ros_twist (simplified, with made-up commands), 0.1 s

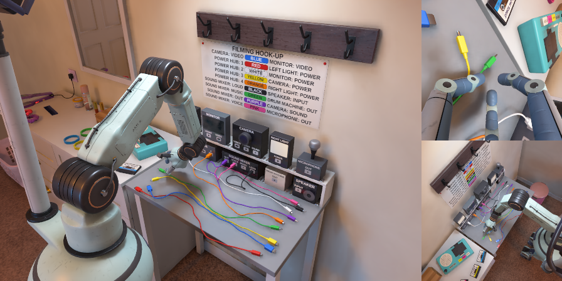R 476 239 52, 7 70 -71, 89 27 36, 24, tips 0 -20 147, 17 10 146, -17 10 147. Base. Camera -289 -666 863, 65 56 -51, 64 -77 -4

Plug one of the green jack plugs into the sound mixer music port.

twist: {linear: {x: -0.023, y: -0.004, z: -0.003}, angular: {x: 0.01, y: -0.01, z: 0.23}}
gripper: {position: 0.023}
thumb: {thumb_x: 0.000, thumb_y: 0.000, thumb_z: 0.000}
index: {index_x: 0.000, index_y: 0.000, index_z: 0.000}
middle: {middle_x: 0.000, middle_y: 0.000, middle_z: 0.000}
cmd_vel: {linear: {x: 0.000, y: 0.000}, angular: {z: 0.00}}
